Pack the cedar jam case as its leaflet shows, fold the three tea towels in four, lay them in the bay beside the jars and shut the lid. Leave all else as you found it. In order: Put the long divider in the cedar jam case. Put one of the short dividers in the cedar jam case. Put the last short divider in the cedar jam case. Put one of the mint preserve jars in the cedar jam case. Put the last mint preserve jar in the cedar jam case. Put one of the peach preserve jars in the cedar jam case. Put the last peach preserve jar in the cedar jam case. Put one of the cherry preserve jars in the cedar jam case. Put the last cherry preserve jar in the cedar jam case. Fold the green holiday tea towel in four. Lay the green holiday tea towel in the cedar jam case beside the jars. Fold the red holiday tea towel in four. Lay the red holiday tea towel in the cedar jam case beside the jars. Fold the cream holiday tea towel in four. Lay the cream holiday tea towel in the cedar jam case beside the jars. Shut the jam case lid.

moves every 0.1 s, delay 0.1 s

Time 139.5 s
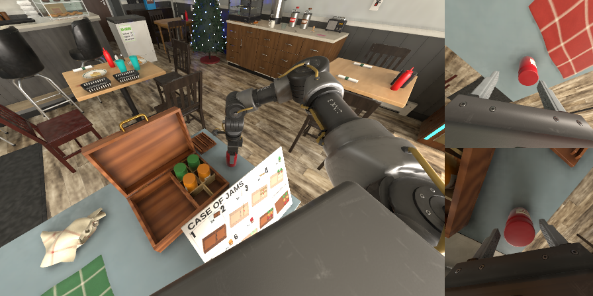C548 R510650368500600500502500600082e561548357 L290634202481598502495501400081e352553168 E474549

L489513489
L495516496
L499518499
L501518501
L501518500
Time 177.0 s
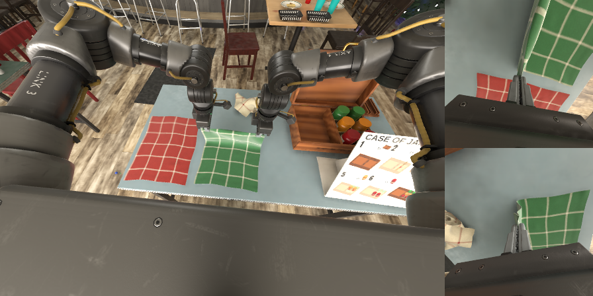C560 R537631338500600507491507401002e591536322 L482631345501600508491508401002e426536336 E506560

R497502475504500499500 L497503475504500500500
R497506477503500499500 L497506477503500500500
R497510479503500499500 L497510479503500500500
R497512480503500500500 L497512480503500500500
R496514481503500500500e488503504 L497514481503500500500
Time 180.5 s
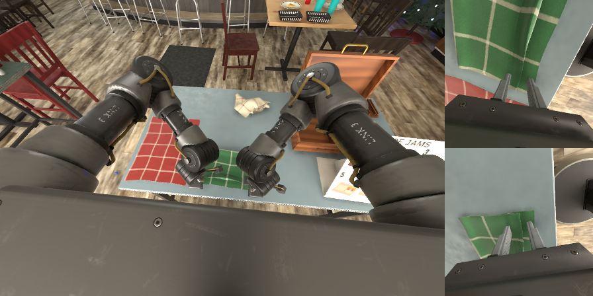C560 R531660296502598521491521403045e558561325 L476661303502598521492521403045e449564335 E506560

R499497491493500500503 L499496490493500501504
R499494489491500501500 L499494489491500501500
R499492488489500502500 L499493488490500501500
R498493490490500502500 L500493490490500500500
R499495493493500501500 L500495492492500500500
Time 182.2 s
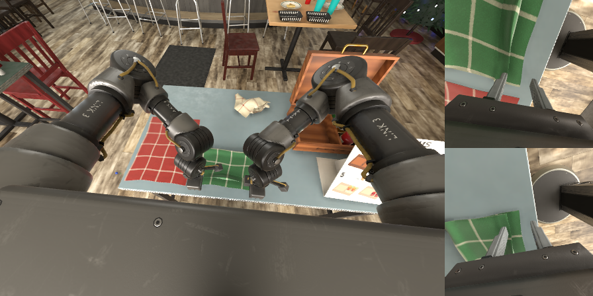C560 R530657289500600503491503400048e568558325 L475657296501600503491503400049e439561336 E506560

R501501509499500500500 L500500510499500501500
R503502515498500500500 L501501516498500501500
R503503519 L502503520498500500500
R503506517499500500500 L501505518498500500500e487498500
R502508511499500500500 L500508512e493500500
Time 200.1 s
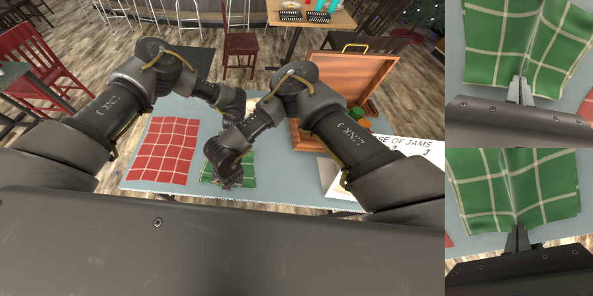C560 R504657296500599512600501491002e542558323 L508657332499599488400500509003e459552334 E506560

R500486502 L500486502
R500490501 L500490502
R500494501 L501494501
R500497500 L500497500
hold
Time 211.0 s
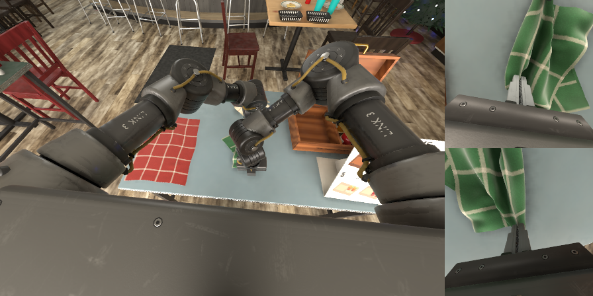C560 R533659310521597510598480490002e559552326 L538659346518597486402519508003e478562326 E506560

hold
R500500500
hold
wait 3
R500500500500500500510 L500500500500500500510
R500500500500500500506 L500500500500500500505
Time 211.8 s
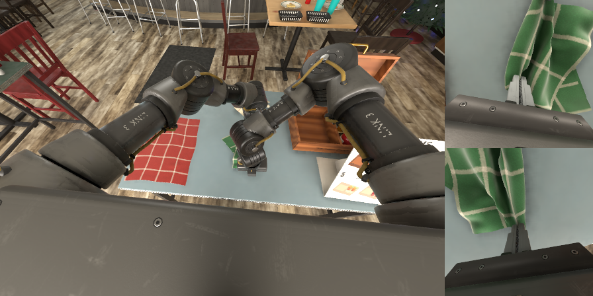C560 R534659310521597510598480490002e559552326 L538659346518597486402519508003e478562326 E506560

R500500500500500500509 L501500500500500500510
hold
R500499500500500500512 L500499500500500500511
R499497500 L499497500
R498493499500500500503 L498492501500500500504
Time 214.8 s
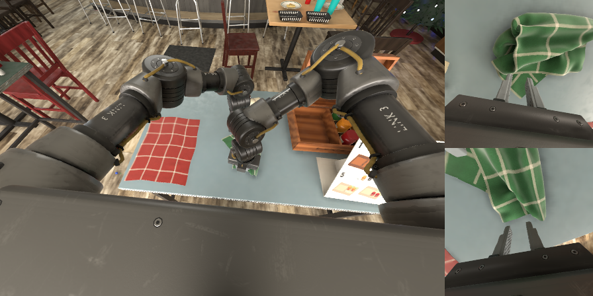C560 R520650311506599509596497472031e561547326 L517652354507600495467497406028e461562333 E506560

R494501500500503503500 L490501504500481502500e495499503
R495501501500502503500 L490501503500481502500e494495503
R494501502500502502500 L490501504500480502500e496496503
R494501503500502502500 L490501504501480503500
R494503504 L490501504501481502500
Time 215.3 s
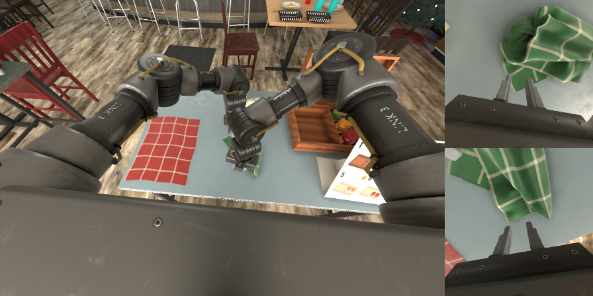C560 R517650311502600509595501468031e562548326 L512653356505600497501497400028e458561334 E506560

R495505507499501501500 L490501503500481502500e496498502
R495505509 L490501504500481502503e495496501
R496505509499500500500 L490501504501481502500e496499502
R496506509499500500500 L490503503501482502500e495501501
R495507509498500500500 L490504502501483502500e496499501
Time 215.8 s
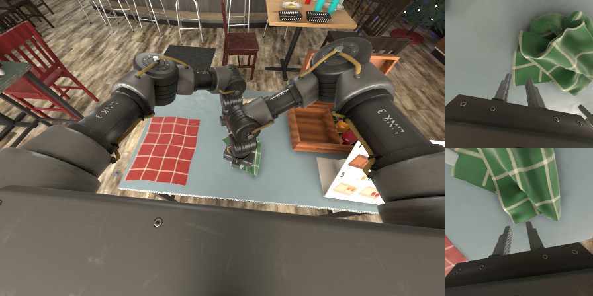C560 R515653315501600508594501467031e562550326 L507653358502600499534498406031e455561334 E506560

R495508508 L490506501501486502500e497500501
R496510506 L491510500501489501500e493505500
R497512505 L492513498501493500500e494509501
R498514503 L493515496500497500500
R499513501 L495513496
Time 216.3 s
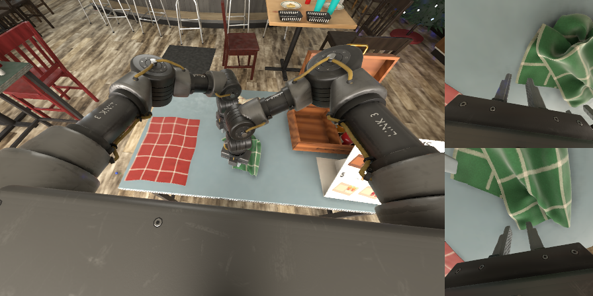C560 R513658319501600506594501467031e560555326 L502658358500600500552500415031e453564334 E506560

R500509500 L497510497
R500505500 L498506498
hold
hold
hold
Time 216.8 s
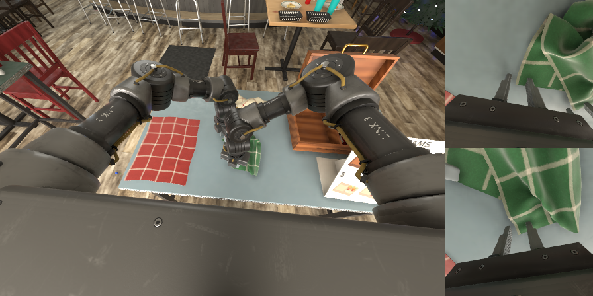C560 R512661319501600506594501467031e560557325 L501662357500600500552500415031e452566334 E506560

hold
hold
L501499500
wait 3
R500501500
R500502500 L500501500
R500502500 L500503500
R500502500 L500504500
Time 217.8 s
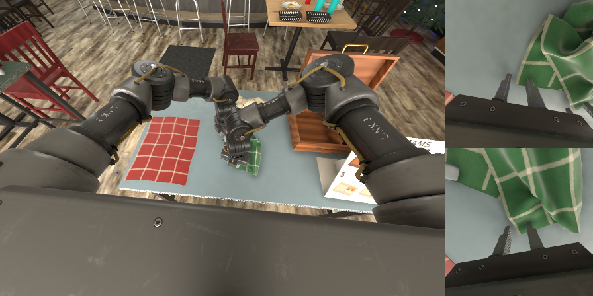C560 R512662319501600506594501467031e560558325 L501663357500600500552500415031e452566334 E506560

R500503500 L500503499
R500503500 L500502499
R501503500 L500503500
R501503500
hold
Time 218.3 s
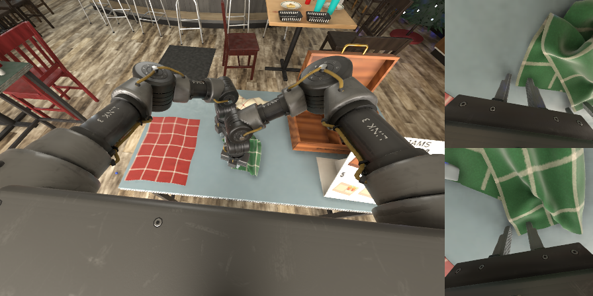C560 R512663319501600506594501467031e560558326 L501663358500600500552500415031e453567334 E506560

hold
R500503500499500501500
hold
R501502500500500500495 L500503499500500500495
R502502499500500500500 L500503498
R503503499500500500490 L501503498500500500490
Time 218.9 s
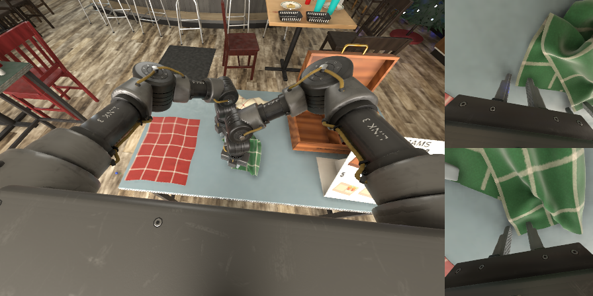C560 R512663319501600506594501467031e560558326 L501663357500600500552500415030e452567334 E506560

R504502499 L501503498
R504502499500500501486 L501503498501499501492
R503502500500500501493 L501503497
R503503499500500500493 L501503497500500501496
R503503499 L501503497
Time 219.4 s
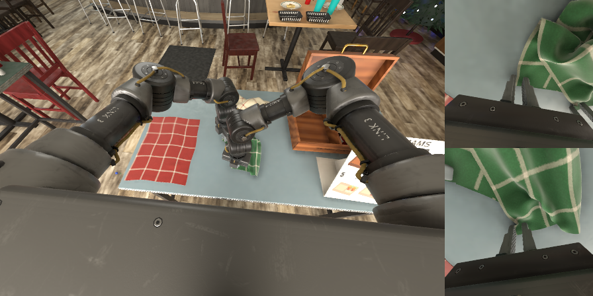C560 R514663318501600506594501467010e562558326 L502663356500600500553500415011e453567334 E506560

R504502499500500500495 L502503497500500500495
R505503499500500500495 L502503496500500500495
R505503499 L502503497
hold
L501503498
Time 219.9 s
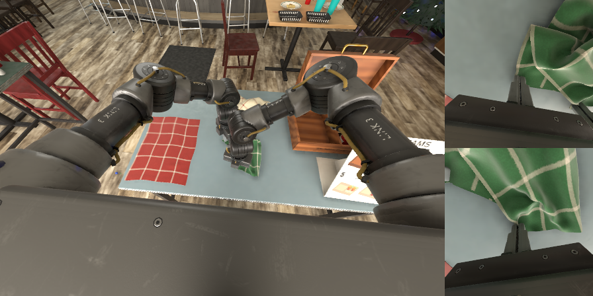C560 R516663318501600506594501467002e563558326 L503663355500600500553501415000e453567334 E506560

hold
R501502500499500500500 L500504499
hold
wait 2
L499503501
L498503503
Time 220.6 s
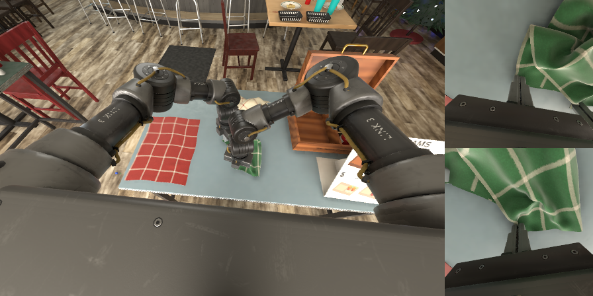C560 R516663318501600506594501467002e563558326 L503663355500600500553501415000e453567334 E506560

L496503506
L494502509
L494501508
L496500505
L498498502
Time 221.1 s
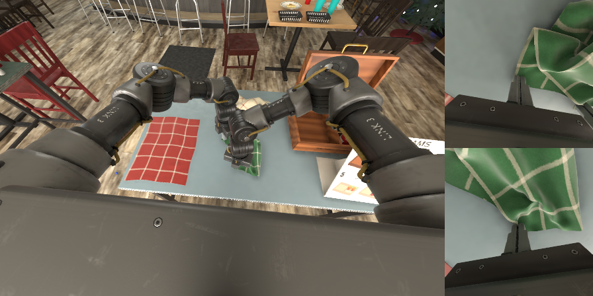C560 R516663318501600505594501467002e564558326 L501663357500600500553500415000e452567334 E506560

L500497501500500500508
hold
L500498500
L500499500
L500500500500500500510
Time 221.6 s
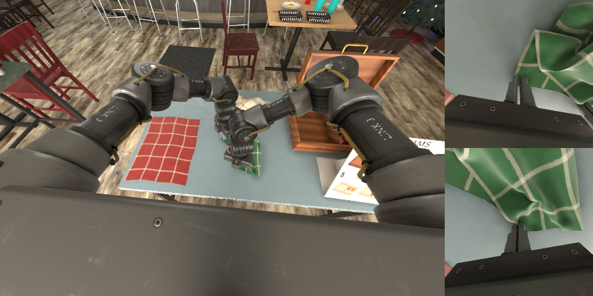C560 R516663318501600505594501467002e563558326 L501662358500600500553500415007e452566334 E506560

hold
L501500500500500500509
L501500500
L501501500500500500504
hold
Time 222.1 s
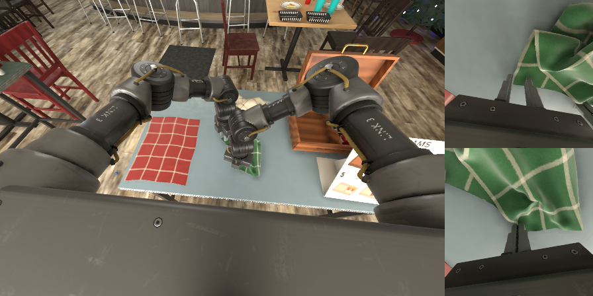C560 R516663318501600505594501467002e563558326 L501662357500600500553500415030e452566334 E506560

L500502499
hold
hold
hold
L502500498
L504500496499500499500
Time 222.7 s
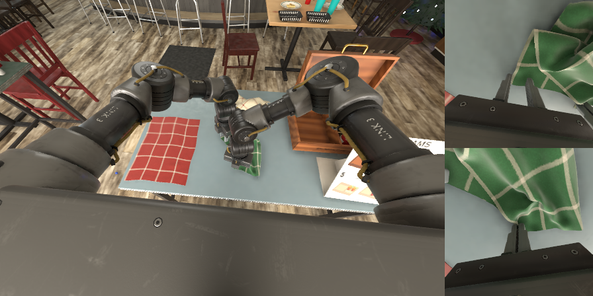C560 R516663318501600505594501467002e563558326 L501662357500600500553500415030e452566334 E506560

L505500494498500499500
L505500495498500499500
L504500496
hold
hold
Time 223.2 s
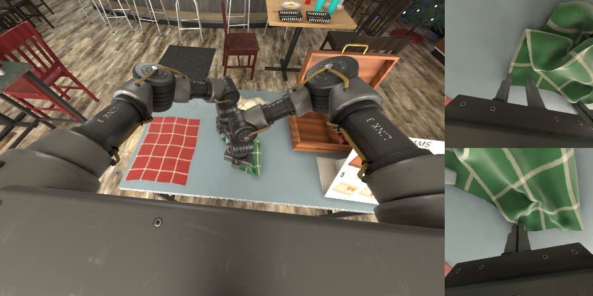C560 R516663318501600505594501467002e563558326 L503662355501600498553498415030e453567334 E506560

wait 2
L500502501
L500503500
L500504500
L500504500
hold
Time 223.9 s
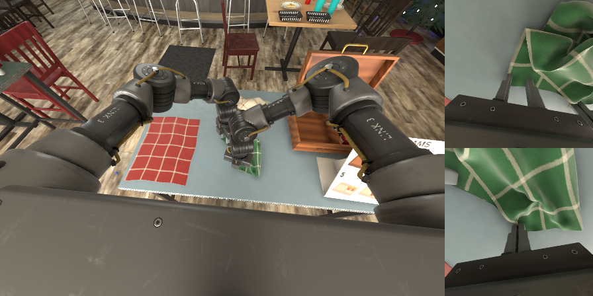C560 R516663318501600505594501467002e563558326 L503663355501600498553498415030e453567334 E506560

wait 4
L500503499499500500493
L501503498
L502503498500500500490
L502503497
L501504497500500500492
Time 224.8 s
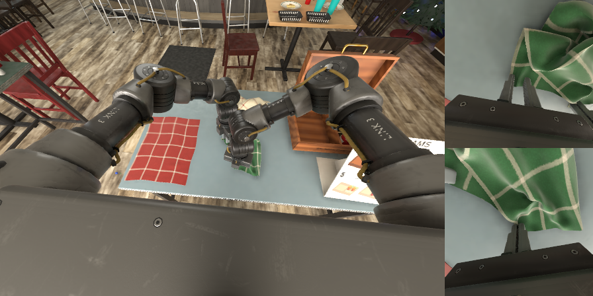C560 R516663318501600505594501467002e563558326 L504663355501600498553498415020e453567334 E506560

L502504497
L501503497499500500497
L502503496
L502504497500500500495
L502504496
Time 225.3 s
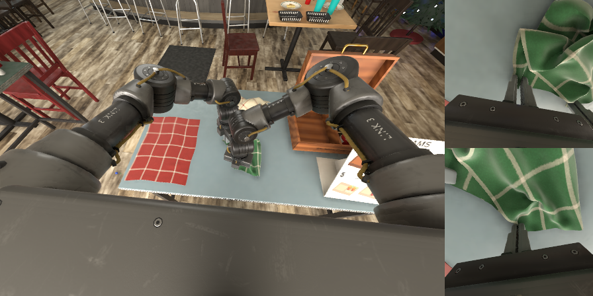C560 R516663318501600505594501467002e563558326 L504663353502600498553497415003e453568334 E506560

L502503496
hold
hold
L500504499499500500490
hold
hold
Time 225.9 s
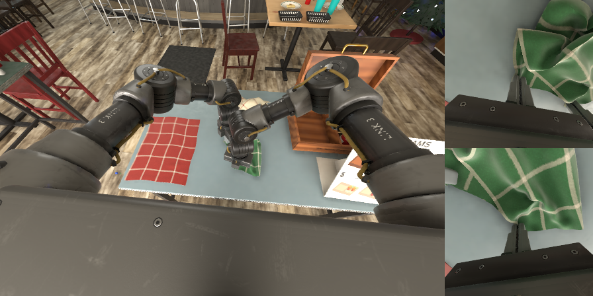C560 R516663318501600505594501467002e564558326 L505663352502600497553497415003e453568334 E506560

L500501500
R501500500 L500499501500501501500
R501498499 L500494504
R501496499 L500488505501500501500
R500493498 L499483506501500501500
R499491497 L499481507501502501500
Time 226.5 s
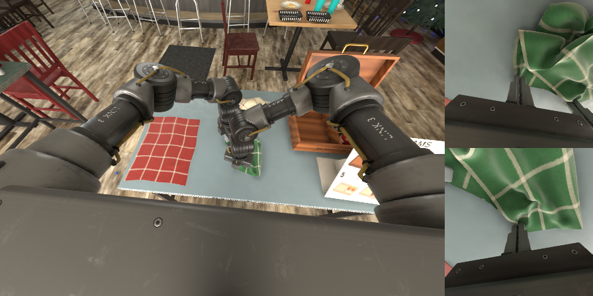C560 R516662317501600505594501467002e564557325 L505660353501600498552498415002e453565334 E506560

R499489496 L500481508500505501500e503480501
R499487497 L502482507500508501500e507477501
R500486497 L502482507501512500500e504479502
R500486496500499500500 L502483506501515500500e503481501
R500484495499499500500 L502484506501517500500
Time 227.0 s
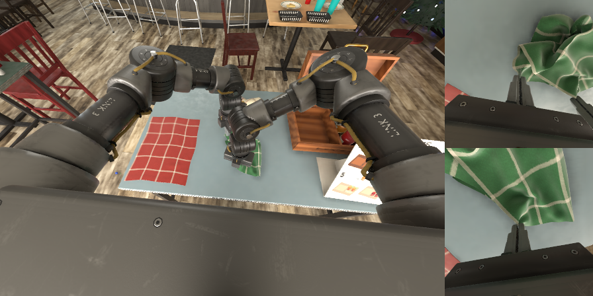C560 R516656316501600505594501467002e564552326 L505651357499600499540499408002e455555335 E506560

R500483495499498500500 L503484506501518500500
R501482495499498500500 L504484506501518500500
R501482495499498500500 L503485506501518500500
R501480495498498500500 L503484506501518500500
R501480494498497500500 L503484506501517500500
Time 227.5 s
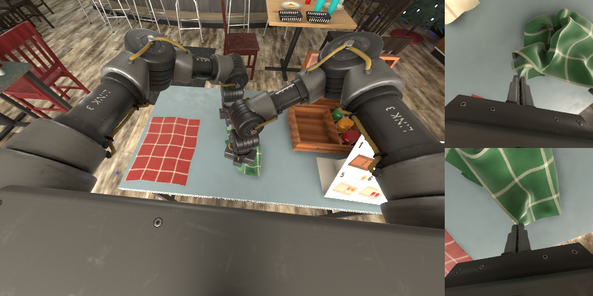C560 R516646313500600503595501470002e565545326 L507642360499600501507501400002e457548335 E506560

R501480494498497500500 L503484506501517500500
R501480494499497500500 L503485506501518500500
R501480494499497500500 L503484506501518500500
R501480494498497500500 L503484506501518500500
R501480494498497500500e504481498 L503484506501518500500
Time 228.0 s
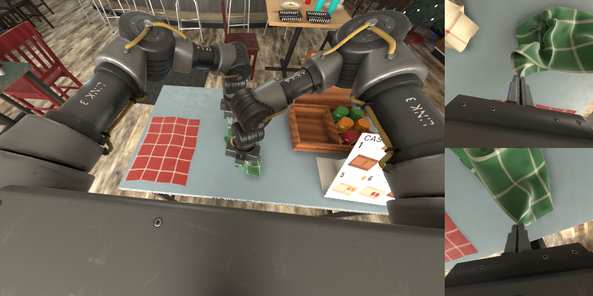C560 R517635310500600501597500475002e567537325 L508634364500600503475503403002e459540334 E506560

R501480495498497500500e503480497 L503484506501518501500
R500480494498497500500 L503484506501517501500
R501480494498497500500 L503484506501517501500
R501480494498497500500 L504483506502518500500
R500480494 L505483506502518500500
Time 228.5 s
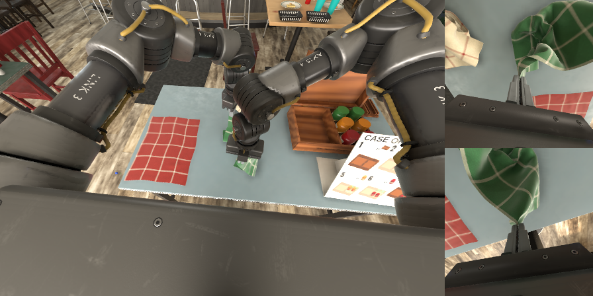C560 R517626307500600498598500480002e569527324 L510626367500600504449504414002e461533333 E506560

R500480494498498500500 L506483506502518501500
R500480494498498501500 L508482506502518501500
R501480494498498501500 L509481506502518501500
R501480494498498500500 L509480507502517501500
R500480494498498500500 L509481506503517501500
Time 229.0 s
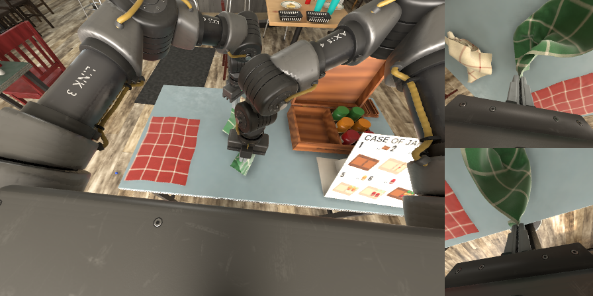C560 R517616304499600495599500483002e571520322 L513617370500600508425505434002e466526330 E506560

R499480494497498500500 L508481507503517501500
R500480494497498500500 L508481506503518502500
R500480494498498500500 L509480507503518502500
R501479494498498501500e505482492 L510480506503518502500
R500479494498498501500 L509480506502517502500
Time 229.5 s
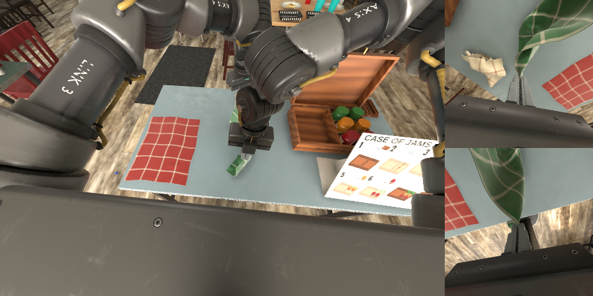C560 R517605301499600491599500487002e574512318 L518607373501599513408505461002e471519326 E506560

R500480494498498500500 L509481506502517502500e511494493
R500481494497498500500 L509481507503517502500e510496494
R500482495 L509481507503517502500e509496494
R500484495498499501500 L508481507503517503500e511494492
R500487495 L508483505502516503500e511491490
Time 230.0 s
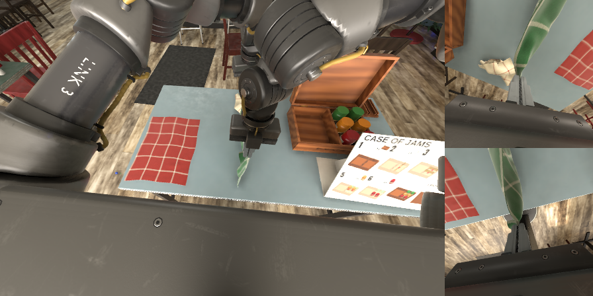C560 R517596299499599488599500490002e577505315 L522597377501599516400503490002e476516322 E506560

R500490496499499500500 L507486504502514502500e509493492
R500493498499499500500 L505489503502510501500
R499495499 L502493503501506501500
L501497502
hold
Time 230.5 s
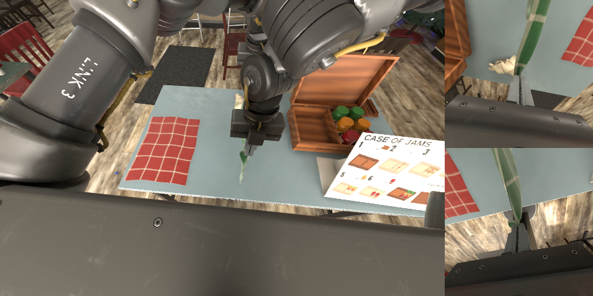C560 R517591297498599486600500491002e578503314 L525591378501598519400499509002e480514319 E506560

R501500500
hold
hold
hold
L499500500
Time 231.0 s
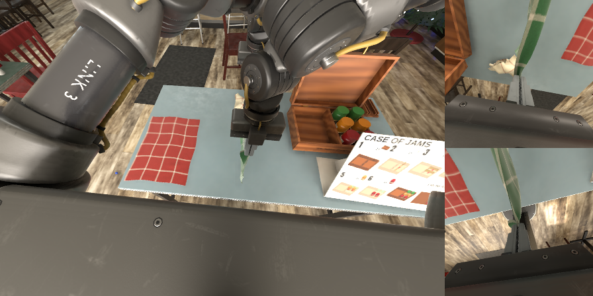C560 R518591297498599486600500491002e578503314 L525591379501598519400499509002e480514319 E506560

hold
hold
L500500500
hold
hold
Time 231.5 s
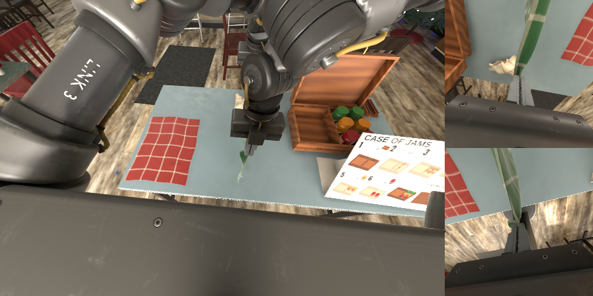C560 R518591297498599486600500491002e578503314 L525591379501598519400499509002e480514319 E506560

hold
hold
hold
hold
hold
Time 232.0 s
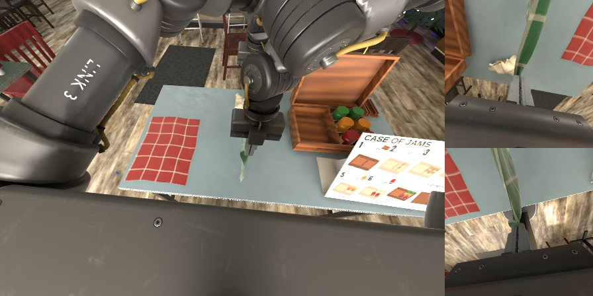C560 R518591297498599486600500491002e578503314 L525591379501598519400499509002e480514319 E506560

hold
hold
hold
hold
hold
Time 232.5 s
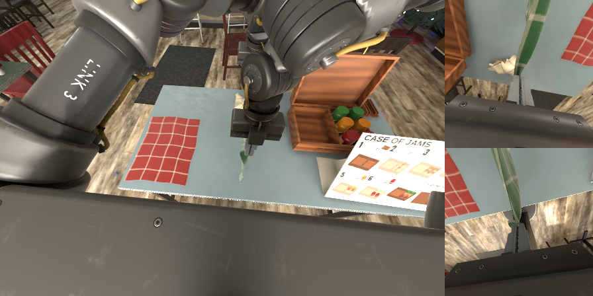C560 R518591297498599486600500491002e578503314 L525591379501598519400499509002e480514319 E506560

hold
hold
hold
hold
hold
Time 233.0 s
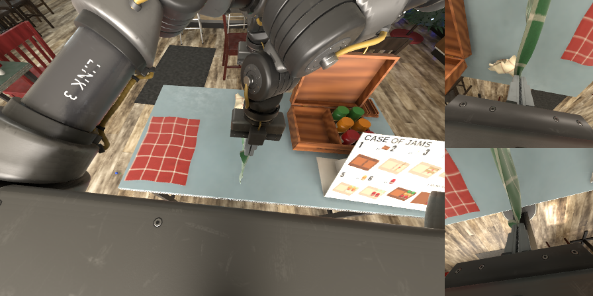C560 R518591297498599486600500491002e578503314 L525591379501598519400499509002e480514319 E506560

R500501499 L500501500
L500503500
R500503499 L500505500
R501504500 L501508500
R501505500 L501510500
R501505500 L501512500e500511505
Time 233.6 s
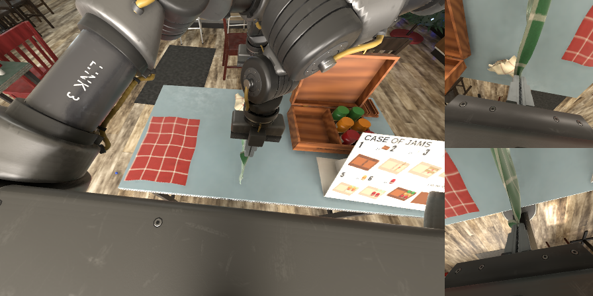C560 R518593297499599486600500491002e578504314 L525595379501598519400499509002e480516320 E506560

R501507499 L501512500
R499508499501500500500 L499513500
R496509499 L496513501
R493510500 L493513501
R490512501 L490513501
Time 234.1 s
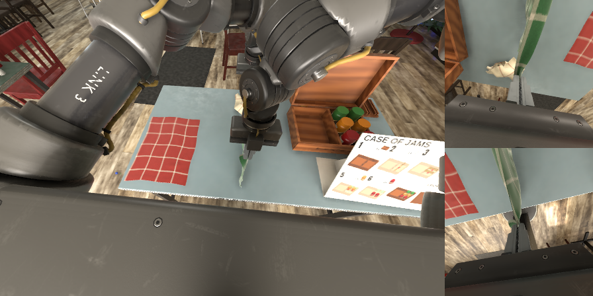C560 R517598297499599487600500491002e575507317 L524602379501598519400499509002e478521323 E506560

R487514502 L487514502
R484516501 L485516502e480511512
R483517501501500500500 L483517502e479510512
R482518501502500500500 L481518502e480509511
R481519502 L480519502
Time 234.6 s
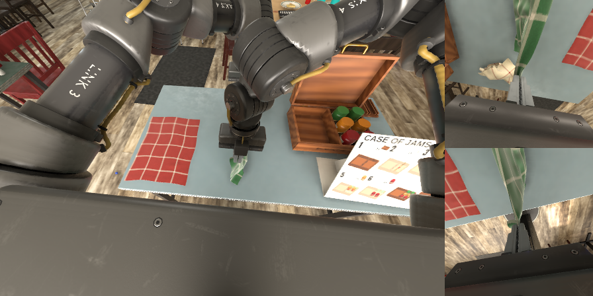C560 R508607298499599489600500491002e566513320 L515611380501598519400499509002e469524328 E506560

R480519501501500500500 L481519501
R480519501502500500500 L481520502
R481519501 L481520502
R481520502502500500500 L480520502
R481520502 L480519502
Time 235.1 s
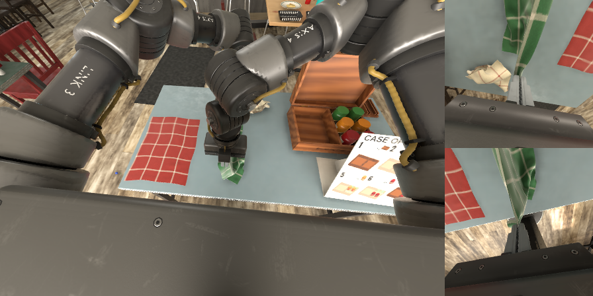C560 R499616299499600491600500491002e553521322 L507620380501598519400499509002e460529332 E506560

R481520501501500500500 L480519502
R480519501502500500500 L481519502
R481519502 L481520502
R481519502502500500500 L480520502
R481520501e478512497 L480520502
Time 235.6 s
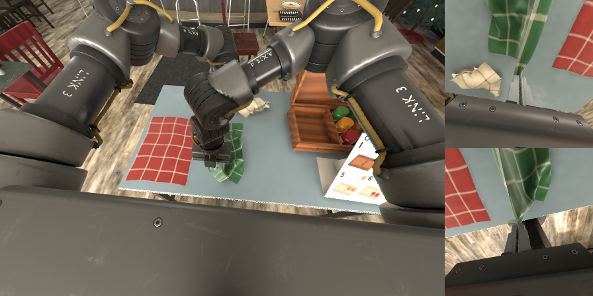C560 R489626300500600493600500491002e542529321 L496630381501598519400499509002e451534335 E506560

R480520501502500500500 L481519502
R481519502 L481518502
R483516501 L483517502
R486514501501500500500 L486514502
R490510501 L490510501
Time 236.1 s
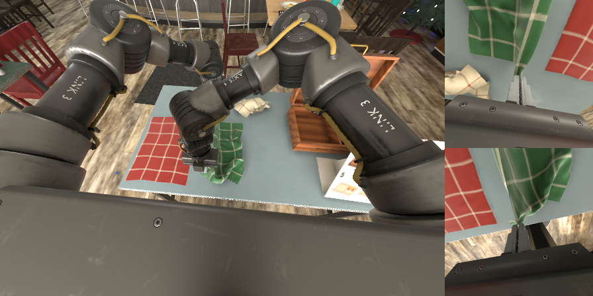C560 R480635300500600495600499491002e532536319 L488639382501598519400500509002e445540337 E506560

R494506500 L493507500
R497503500501500501500
hold
hold
hold
